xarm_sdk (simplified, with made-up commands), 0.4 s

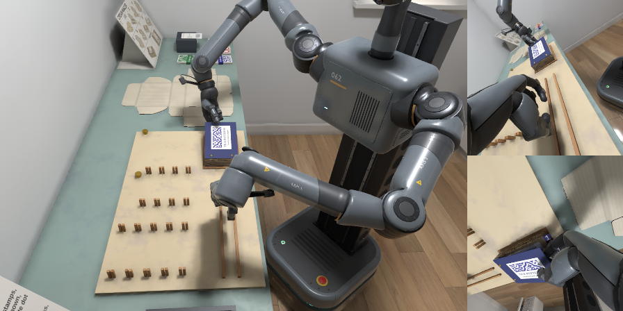R 334 -383 90, 17 95 -26, -12 -24 -96, 13, tips 16 32 123, 25 62 125, 6 61 124, -13 42 60. L 538 -36 79, -2 0 -100, 36 93 -1, 12, tips 17 -26 107, 26 -67 109, 6 -44 74, -13 -40 67. Base. Camera 924 459 814, -48 -59 -65, -80 60 3
right.set_servo_cartesian([334.0, -383.0, 90.0, -105.1, 4.1, -11.2])
right.set_gripper_position(114)
right.move_thumb(16.3, 32.0, 123.1)
right.move_index(24.9, 62.2, 124.7)
right.move_middle(5.6, 60.7, 124.3)
right.move_ring(-13.4, 41.6, 60.4)
left.set_servo_cartesian([537.6, -36.4, 78.9, -179.5, -1.1, 158.9])
left.set_gripper_position(110)
left.move_thumb(16.7, -26.2, 107.3)
left.move_index(25.8, -66.7, 108.8)
left.move_middle(5.6, -43.6, 74.4)
left.move_ring(-13.1, -40.2, 66.6)
base.move(0.0, 0.0, 0.0)

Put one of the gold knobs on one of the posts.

right.set_servo_cartesian([333.1, -384.8, 91.3, -105.1, 4.1, -11.2])
right.set_gripper_position(120)
right.move_index(24.9, 62.4, 124.1)
right.move_middle(5.6, 61.9, 124.3)
right.move_ring(-13.3, 40.3, 66.3)
left.set_servo_cartesian([537.5, -36.5, 79.0, -179.5, -1.1, 158.9])
left.move_thumb(16.8, -25.6, 107.3)
left.move_index(25.3, -66.8, 108.7)
left.move_middle(5.6, -43.6, 74.5)
left.move_ring(-13.2, -40.4, 66.3)
